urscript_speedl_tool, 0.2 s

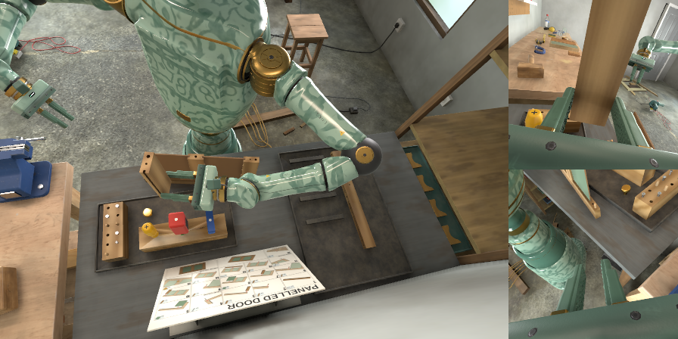R -518 763 501, 66 71 -25, -33 -3 -94, 22. L -151 666 258, -99 10 7, 7 -2 100, 49. Base. Camera 961, 10 90 43, 99 -11 0

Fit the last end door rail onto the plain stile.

speedl(in_tool([0.000, 0.000, 0.000, 0.00, 0.00, 0.00]), a=5) # right
rq_move(204) # right
speedl(in_tool([0.000, 0.000, 0.000, 0.00, 0.00, 0.00]), a=5) # left
rq_move(163) # left
set_base([-0.014, -0.069, 0.22])
